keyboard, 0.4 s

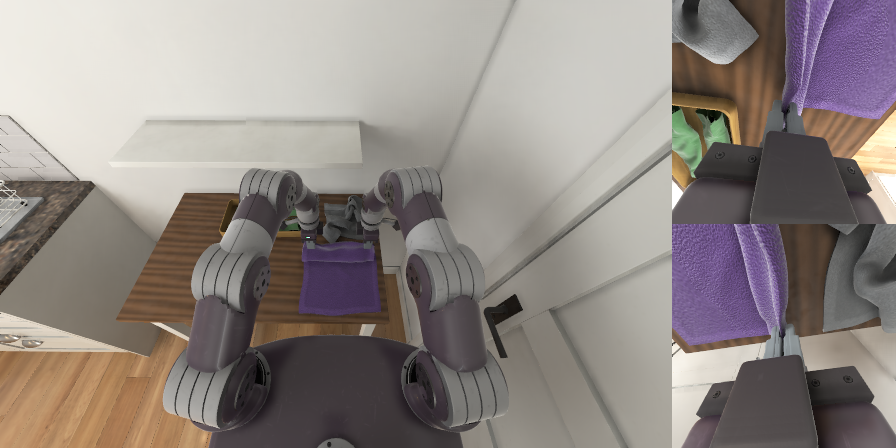R 116 762 497, 1 100 -1, 0 1 100, 7. L -91 761 497, -1 100 -2, -1 -2 -100, 8. Base. Head 0 52. Camera 845, 0 79 61, 100 0 0

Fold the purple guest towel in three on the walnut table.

R> a1 r28 s28 i1 x3 L> r27 s28 i1 x3
